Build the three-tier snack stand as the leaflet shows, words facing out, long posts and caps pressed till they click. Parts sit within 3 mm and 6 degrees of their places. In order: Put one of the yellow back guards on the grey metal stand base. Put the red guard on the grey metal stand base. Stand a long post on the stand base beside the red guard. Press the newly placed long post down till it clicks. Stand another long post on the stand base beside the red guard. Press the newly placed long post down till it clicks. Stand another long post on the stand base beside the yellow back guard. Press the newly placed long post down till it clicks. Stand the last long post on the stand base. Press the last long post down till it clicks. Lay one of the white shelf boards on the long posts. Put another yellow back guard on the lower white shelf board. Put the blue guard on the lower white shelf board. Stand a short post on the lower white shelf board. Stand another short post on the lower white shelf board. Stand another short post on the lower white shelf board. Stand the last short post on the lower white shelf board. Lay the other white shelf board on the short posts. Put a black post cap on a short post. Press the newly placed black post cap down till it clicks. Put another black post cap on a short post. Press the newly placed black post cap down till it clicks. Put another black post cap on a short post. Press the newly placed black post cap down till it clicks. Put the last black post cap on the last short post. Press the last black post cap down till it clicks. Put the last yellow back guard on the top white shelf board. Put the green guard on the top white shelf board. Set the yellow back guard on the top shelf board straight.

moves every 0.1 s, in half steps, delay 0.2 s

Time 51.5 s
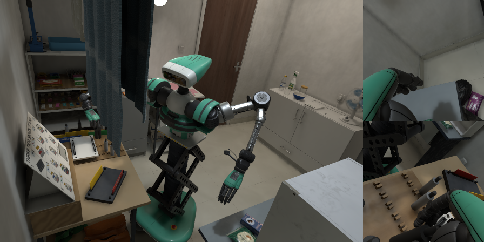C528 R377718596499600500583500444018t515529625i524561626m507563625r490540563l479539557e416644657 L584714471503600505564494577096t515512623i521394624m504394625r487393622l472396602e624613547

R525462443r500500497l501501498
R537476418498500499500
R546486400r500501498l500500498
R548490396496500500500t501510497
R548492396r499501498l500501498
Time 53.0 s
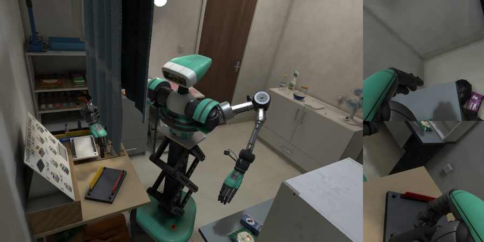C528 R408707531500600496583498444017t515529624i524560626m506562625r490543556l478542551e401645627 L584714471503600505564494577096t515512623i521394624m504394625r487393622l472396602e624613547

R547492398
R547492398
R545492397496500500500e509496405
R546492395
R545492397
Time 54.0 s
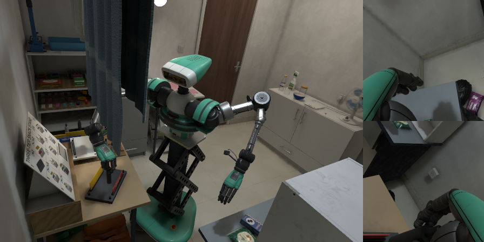C528 R435706477500600491583495445017t515529624i524560626m506562625r490543556l478542551e409646574 L584714471503600505564494577096t515512623i521394624m504394625r487393622l472396602e624613547

R503560486
R496538500
Rt500509497i499495498m500496498
hold
R500500500t500509498
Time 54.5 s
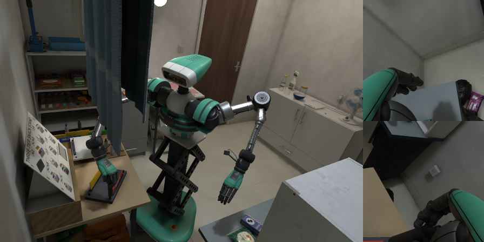C528 R437718472500600491583495445017t515529624i524560626m506562625r490543556l478542551e413653568 L584714471503600505564494577096t515512623i521394624m504394625r487393622l472396602e624613547

Ri499495499
R499502502496502503500
R498504504495502504500
hold
hold
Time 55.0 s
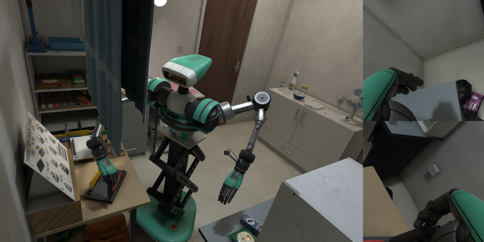C528 R437718472498599489583495444017t515529625i524560626m506562625r490543556l478542551e413653569 L584714470503600505564494577096t515512623i521394624m504394625r487393622l472396602e624613547

R500506500
R500512500
R500516500
R500516500e502502496
R499522502
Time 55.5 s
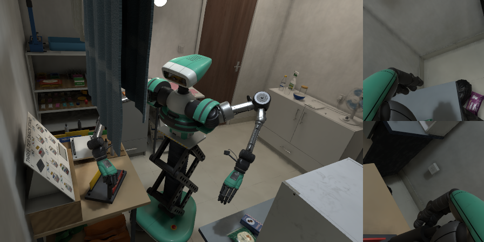C528 R437720472497599489583496444017t514529625i524560626m506562625r490543556l478542551e413653570 L584714471503600505564494577096t515512623i521394624m504394625r487393622l472396602e624613547

R499530502t502511497i499494498
Rt502513497m500494498
Rm500493498
R499508502t501512497i499497499m500492497
hold
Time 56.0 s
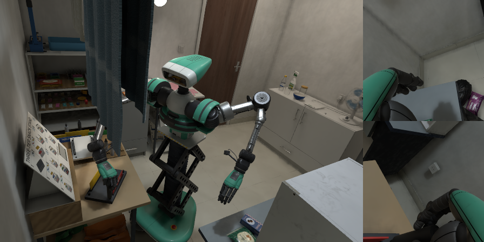C528 R437723472497599488583495444015t515530624i524557625m506563625r490543556l478542551e413655569 L584714471503600505564494577096t515512623i521394624m504394625r487393622l472396602e624613547

R501506503
R499494502
R499482502
R500472500t500510497i500498499
R500470500t500508498i500499500m500494498
R499478502
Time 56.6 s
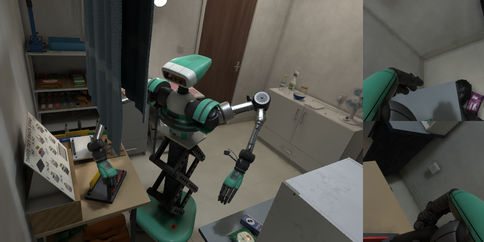C528 R436722472497599489583496444015t515530624i523557625m506563625r490543556l478542551e413654569 L584714471503600505564494577096t515512623i521394624m504394625r487393622l472396602e624613547

hold
hold
hold
R504502497506500501500
R505502498512500504500
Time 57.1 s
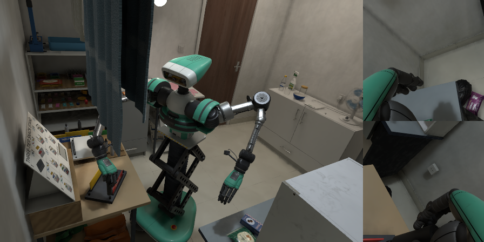C528 R436718472497599489583496444016t515530624i524558625m506563625r490543556l478542551e412652570 L584714471503600505564494577096t515512623i521394624m504394625r487393622l472396602e624613547

R505500498510500503500
R502502501
R500508500
R499518502
R500524500
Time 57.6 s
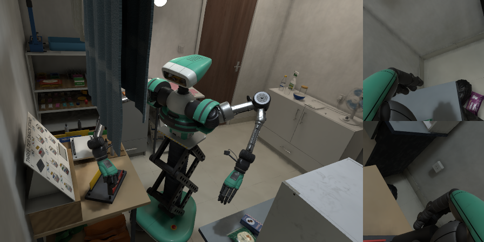C528 R437719472496600494583500444016t515530624i524558625m506563625r490543556l478542551e414651567 L584714470503600505564494577096t515512623i521394624m504394625r487393622l472396602e624613547

R500528500e505508496
R500518500
hold
Rt500510497m500493497
Rt500511497i499498499m500492497
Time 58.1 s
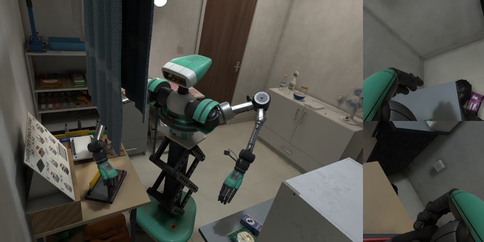C528 R437723472496600494583500444015t515530624i524558625m506563625r490543556l478542551e415653566 L584714471503600505564494577096t515512623i521394624m504394625r487393622l472396602e624613547

Rt500509498m500494498
Rt500503500i500499500m500498500
Rt500499500i500501500m500501500
Rt500499500i500502500m500501500
Rt500498500i500503500m500502500
Rt500498500i500503500m500502500
Rt500494500i500507500m500505500r500499501l500499501
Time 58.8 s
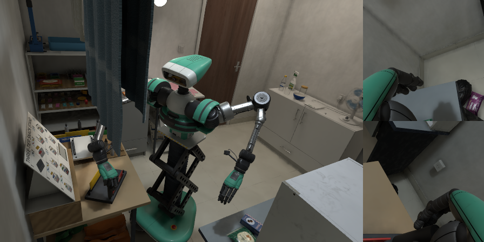C528 R437724472496600494583500444019t515528624i523559625m507565626r490543556l478542551e415653566 L584714471503600505564494577096t515512623i521394624m504394625r487393622l472396602e624614547

Rt500495500i500509500r500500503
Rt500498500r500499505l501498505
Rr500497505l500499503
R500500500r500498505l501499506
R496500500r500499505
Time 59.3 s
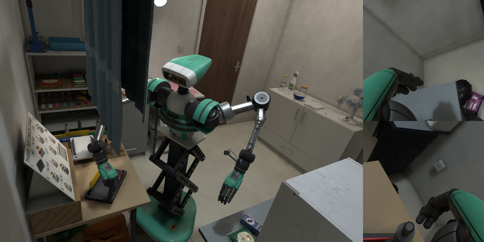C528 R437724472496600494583500444031t515523624i524569625m507570626r490541561l478540555e415654566 L584714471503600505564494577096t515512623i521394624m504394625r487393622l472396602e624614547

R492498498r500500502
R494486499r500500502l500500502
R496472498504500497500
R496468498507500495500
R499476497509500491500
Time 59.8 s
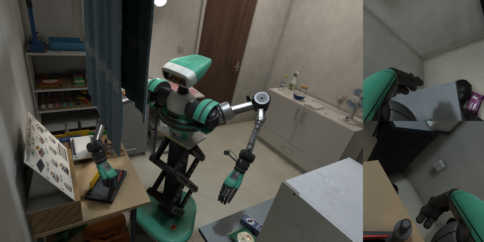C528 R436722472496600494583500444031t515524625i524570625m507570626r490540565l479539559e415653566 L584714471503600505564494577096t515512623i521394624m504394625r487393622l472396602e624614547

R499488497508500493500
R500496500
hold
Rt500503500i500498500m500496500
Rt500509500i500492500m500491500
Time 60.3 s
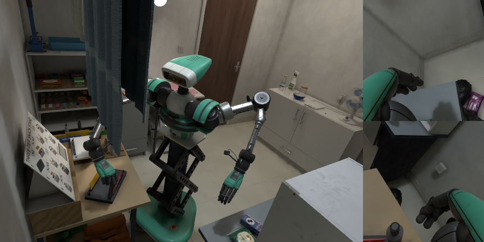C528 R436718472501600500583500444031t515524625i524570625m507570626r490540566l479539560e417652564 L584714470503600505564494577096t515512623i521394624m504394625r487393622l472396602e624613547

Rt500507500i500494501m500495500
Rt501512497i499495499m499494498r500500499l500500499
Rt500501500i500498500m500497500r499500500l500499500
Rt500502500i500495500m500496500r500500501
Ri501496500r500500501
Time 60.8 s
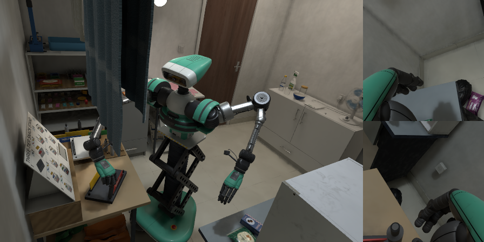C528 R436718472501600500583500444012t516535623i523562625m506561625r490540566l479539559e417652564 L584714471503600505564494577096t515512623i521394624m504394625r487393622l472396602e624613547

Rt501511497i499494498m500494497r500500499l500500499
Rt503525490i498489495m499487494r500500497l501500497
Rt499500500i500500501m500499500r500500499l500501500
R500500500t500503499i500497500m500499500r500500499l500501499
R500510500t499490504i501503502m501506503r500500502l500500502
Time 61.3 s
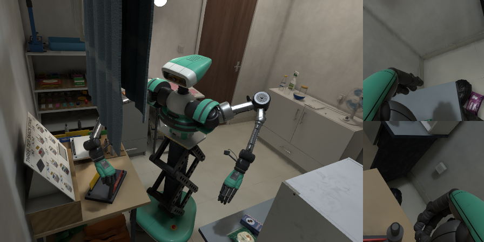C528 R436718472501600500583500444000t516545621i523555624m506552622r490540564l479539558e417652564 L584714471503600505564494577096t515512623i521394624m504394625r487393622l472396602e624614547

R500520500i501503501m500505502
R500528500
R500526500
R499516502
R499506502
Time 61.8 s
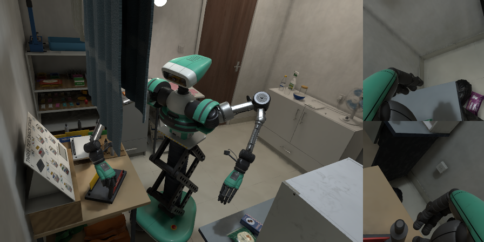C528 R436723471501600500583500444007t515536625i524558626m506558625r490540566l479539560e417654563 L584714471503600505564494577096t515512623i521394624m504394625r487393622l472396602e624613547

hold
hold
R500504500
R500510500
hold
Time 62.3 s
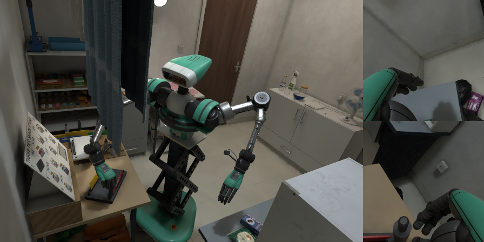C528 R436724472501600500583500444008t515535625i524558626m506558625r490540566l479539560e418656563 L584714471503600505564494577096t515512623i521394624m504394625r487393622l472396602e624613547

hold
hold
R499500502492500503500t500495500i500505500m500504500
R498500504485500503500t500490500i500510500m500510500
R499498506482500504500t500485500i500515500m500515500e474494532
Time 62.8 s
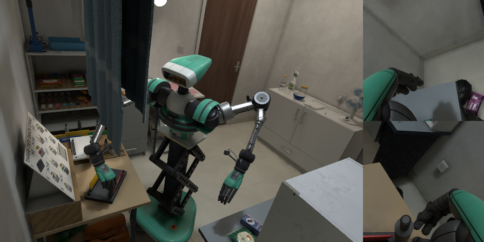C528 R436725472500600498583499444010t515534625i524559626m506559625r490540566l479539560e417656564 L584714471503600505564494577096t515512623i521394624m504394625r487393622l472396602e624613547

R499498506482500504500
R499498506482500504500
R499500506483500502500
R500498504483498502500
R499498506482498504500
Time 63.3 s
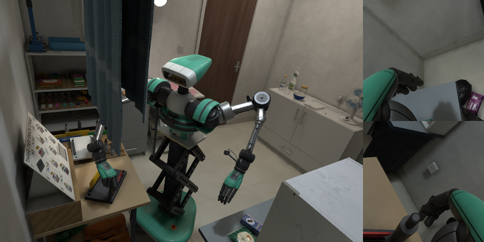C528 R435725472497599484583494444039t515520625i524574626m506574625r490540566l479539560e412656571 L584714471503600505564494577096t515512623i521394624m504394625r487393622l472396602e624613547

R499498506480500503500
R499498506480500503500
R497498505482500504500
R499500506485500503500
R503502511490500502500
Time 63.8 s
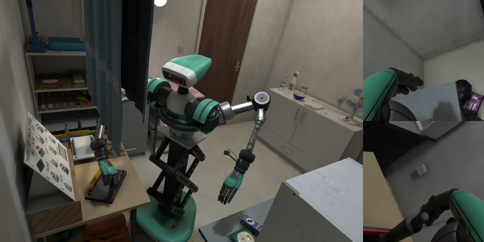C528 R435724473494595468583487446040t515519625i524574626m506574625r490540566l479539560e408658578 L584714471503600505564494577096t515512623i521394624m504394625r487393622l472396602e624613547

R508502515
R509502518
R510502519e493490514
R509502521500500500500e493490514
R509502518e493492512
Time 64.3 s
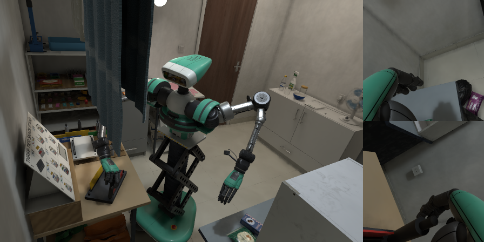C528 R436725476493592462583485447040t515519625i524574626m506574625r490540566l479539560e406659584 L584714471503600505564494577096t515512623i521394624m504394625r487393622l472396602e624613547

hold
R503500504
hold
hold
R499498502500502500500t500505500i500496500m500497500
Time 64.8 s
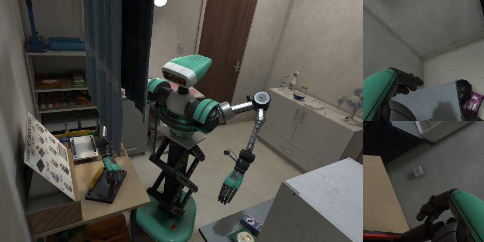C528 R438725479493592462583485447040t515519625i524574626m506574625r490540566l479539560e405657586 L584714471503600505564494577096t515512623i521394624m504394625r487393622l472396602e624613547

Rt500507500i500494500m500495500
Rt500507500i500494500m500495500
Rt500506500i500494500m500495500
Rt500505500i500494500m500495500
Rt500505500i500494500m500495500
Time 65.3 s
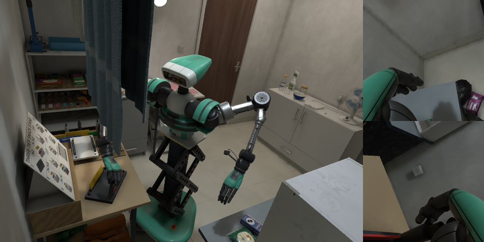C528 R437725479493592462583485446026t515527625i524567626m506569625r490540566l479539560e405657586 L584714471503600505564494577096t515512623i521394624m504394625r487393622l472396602e624613547

Rt500505500i500494500m500495500
R500498500t500501499i499499499m500495500
R498492499t500500499m500495500
R498486499t500507498i499495499m500499499l500500499
R498486495507500499500t501512497i500493499m500499498r500500498l500501498
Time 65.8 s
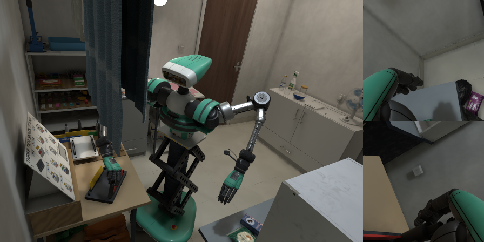C528 R437725479493592462583485446019t515528625i524563625m506562626r490540566l479539560e405656586 L584714471503600505564494577096t515512623i521394624m504394625r487393622l472396602e624613547

R500490491513500498500t501513497m500498498r500500497l501500497
R499492486518500496500r500500497l501501497
R496494482522500496500i498493498m500496499r500500497
R495494479523500494500r500500497l501500498
R497492480523500494500r500500497l500500498
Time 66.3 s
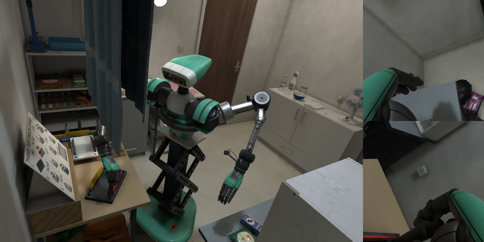C528 R437722477495596471583488445017t514531624i525562626m506563625r490540563l479540557e406655583 L584714471503600505564494577096t515512623i521394624m504394625r487393622l472396602e624613547

R495492479522502496500t502512497i499492498r500500497l500500498
R495492479524502497500m500495498r500501497l500500498
R497494480524500497500r500501497l500501498
R497494480522500496500t502513497l500501498
Rr500501498
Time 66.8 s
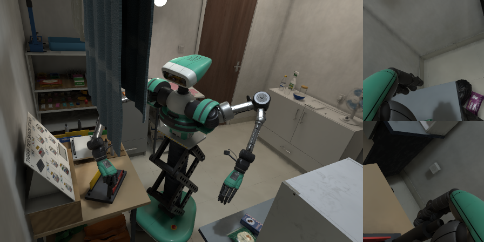C528 R436721473499600493582497443017t514531624i525562626m506563625r490540559l479540553e412653570 L584714471503600505564494577096t515512623i521394624m504394625r487393622l472396602e624613547

hold
R499498502i498491497r499501499l500501499
Rr499502499
hold
Rt503514496
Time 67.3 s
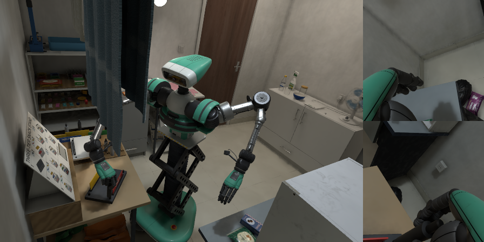C528 R436721471500600500582500443016t514531625i525562626m506563625r490542556l478542551e417653564 L584714471503600505564494577096t515512623i521394624m504394625r487393622l472396602e624613547

R500502500502500496500
R500504500502498492500
R500504500503498490500
hold
R502504501
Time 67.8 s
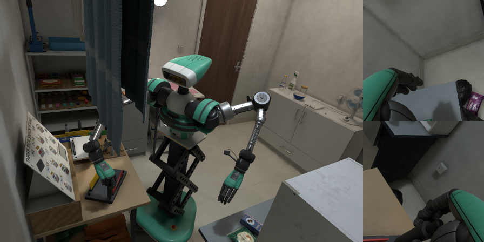C528 R436721471504600501583497444016t515531625i525562626m506562625r490543556l478542551e418655563 L584714471503600505564494577096t515512623i521394624m504394625r487393622l472396602e624613547

R500508500
R500514500
R500516500
R500518500
R500520500e506504497
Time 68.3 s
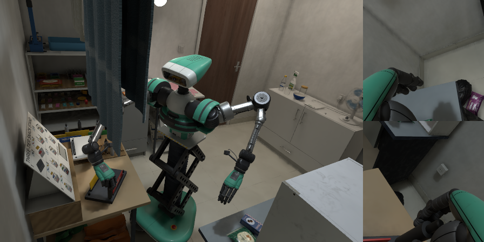C528 R436723471505600502583497444016t515531625i525562626m506562625r490543556l478542551e419656562 L584714471503600505564494577096t515512623i521394624m504394625r487393622l472396602e624613547

R499518502
hold
hold
R500506500
hold
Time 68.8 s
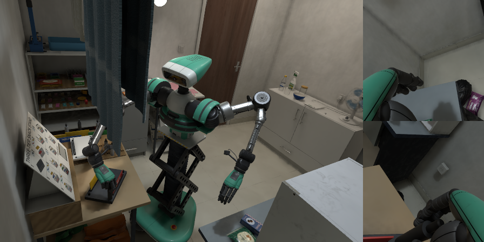C528 R436726471505600502583497444016t515531625i525562626m506562625r490543556l478542551e420657561 L584714471503600505564494577096t515512623i521394624m504394625r487393622l472396602e624613547

hold
Rt501507498i499496499m500497499
Rt499500500i500499500m500499500
Rt500499500i500501500m500501500
Rt500499500i500502500m500502500
Rt500499500i500503500m500503500
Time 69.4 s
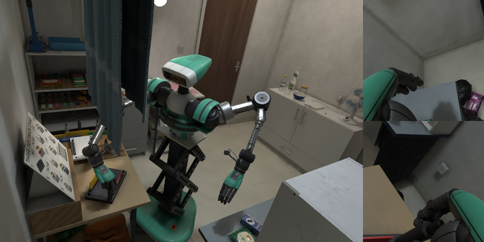C528 R436726471505600502583497444018t515529625i525562626m506562625r490543556l478542551e420657561 L584714471503600505564494577096t515512623i521394624m504394625r487393622l472396602e624613547

Rt500498500i500503500m500503500
Rt500494499i499507499m500506500r500498504l501498502
Rt500495499i499505499m500504500r500499504l501498503
Rr500498507l501498506
hold
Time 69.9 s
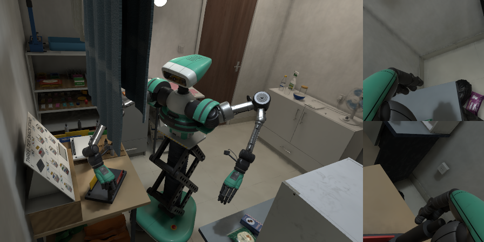C528 R436727471505600502583497444029t515525624i524569626m506568625r490542558l478541552e420658561 L584714471503600505564494577096t515512623i521394624m504394625r487393622l472396602e624613547

R500490500t501500500r500501503l500499503
R500474500i500499500r500500502l500500502
R500464500r500500502l500500502
R499464502499500502500
R499470502498500504500r500499501
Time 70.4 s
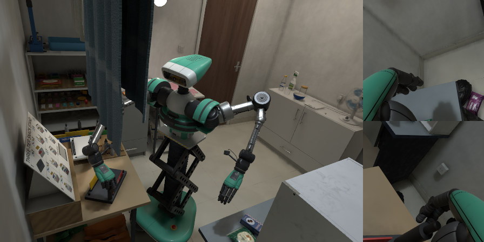C528 R436724471505600502583497444031t515523624i524570625m506569625r490541564l479539558e420657562 L584714471503600505564494577096t515512623i521394624m504394625r487393622l472396602e624613547

R499476502498500508500
R502486501499500506500
R500492500
hold
Rt500502500i500498500m500498500
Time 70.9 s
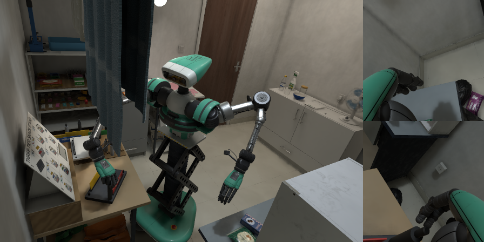C528 R436718472500600501583500444031t515523624i524570625m506569625r490540566l478539559e417652564 L584714471503600505564494577096t515512623i521394624m504394625r487393622l472396602e624613547

Rt500507500i500492500m500492500
Rt500511500i500489500m500489500
R502500501i500495500m500495500
Rt500503500i499496500m500496500
Rt500502500
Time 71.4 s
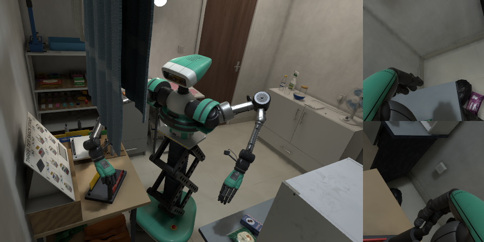C528 R436718472501600501583500444014t515532624i524561625m506561625r490540566l478539559e417652564 L584714471503600505564494577096t515512623i521394624m504394625r487393622l472396602e624613547

Rt501510497i499494498m500494498r500500499l501500499
Rt502520492i498490496m499490495r500500497l501500497
R500502500t501514495i499494498m499491496
R500510500t501514495i499492497m499490495r500500497l501500497
R499522502t500512496r500500497
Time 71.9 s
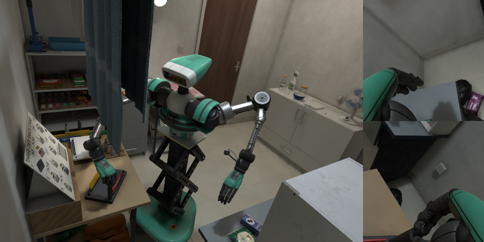C528 R436718472501600500583500444007t516536623i523558625m506559625r490540564l479539557e417652564 L584714471503600505564494577096t515512623i521394624m504394625r487393622l472396602e624613547

R498532504t500513496m500491496l500501498
R496540503t500514495m500491496r500500497l500500498
R496540503t501516494i498492497l500500498e506510497
Rr500501497l500501498
R495540504t501517494i498491497
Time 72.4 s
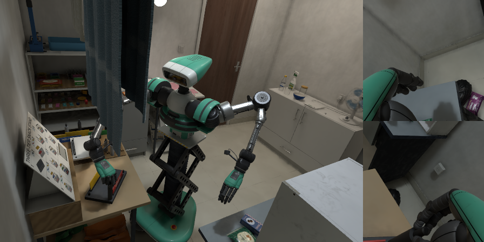C528 R436719471501600499582498443007t516536623i524557624m506558625r490540560l479539554e417653563 L584714471503600504564495577096t515512623i521394624m504394625r487393622l472396602e624613547

Rt501519493m500490495l500501499
R495538504t502520493i498490497r500501499l500501499
R495522504
R495506504t501519493r500501499l500501499
R498488504t501517494i498491497r500501499
R498470504t501516494i498492497m499491496
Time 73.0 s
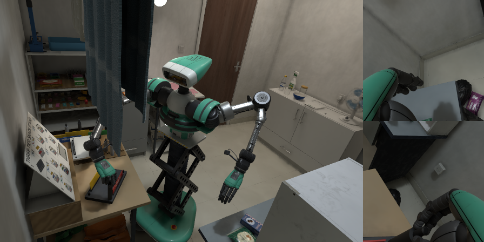C528 R436718471501600500583499444007t516536623i524557625m506558625r490541557l478541551e417652563 L584714471503600505564494577096t515512623i521394624m504394625r487393622l472396602e624613547

R501454503t500510497i499495498m500494497r500500501l500499501
R500442504t500498500i499503500m500504500r500499506l501499503
R498442512t501490501i500507500m501514503l501498507e486466513
R490450527t500488502i500509501m500512502l500499504
R475468555r500500502
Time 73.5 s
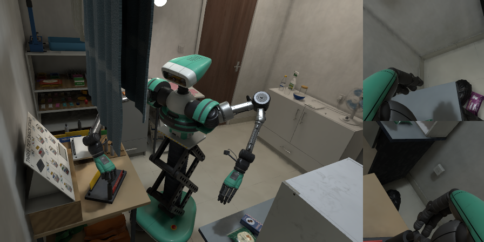C528 R436710472501600500583499444005t515538623i523559625m506557624r490541560l478541553e416649565 L584714471503600505564494577096t515512623i521394624m504394625r487393622l472396602e624613547

R465484583i500502500r500500502l500500502
R457496602t500493500i500506500m500506500e449488600
R457498606r500500502e458486600
R457500606r500500502l500500501
R459500603
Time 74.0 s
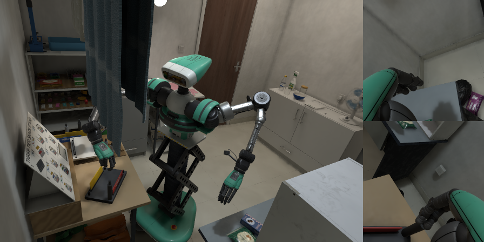C528 R428704490500600500583500444029t515525624i524569626m506569625r490541564l478540558e405643581 L584714471503600505564494577096t515512623i521394624m504394625r487393622l472396602e624613547

R457504602r500499501
R457502604l501499501
R456502605e497498600
R457502606e504496599
R457502606e510500596
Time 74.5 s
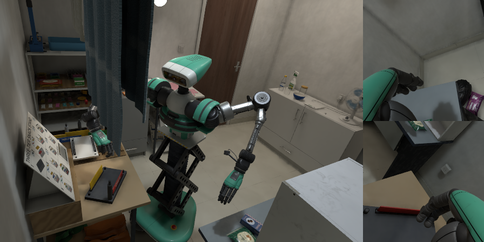C528 R417704516500600500583500444035t515522624i524572626m506572625r490540566l479539559e399643607 L584714471503600505564494577096t515512623i521394624m504394625r487393622l472396602e624613547

R458502605e517502593
R457504604e521500588
R457502604
R456504605
R456502605
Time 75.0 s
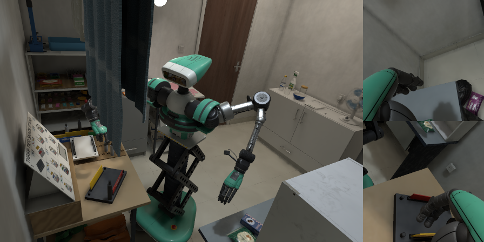C528 R405704545500600500583500444035t515522624i524572626m506572625r490540566l479539560e404643636 L584714471503600505564494577096t515512623i521394624m504394625r487393622l472396602e624614547

R457504606
R457504606
R457502604
R457502604
R456504605
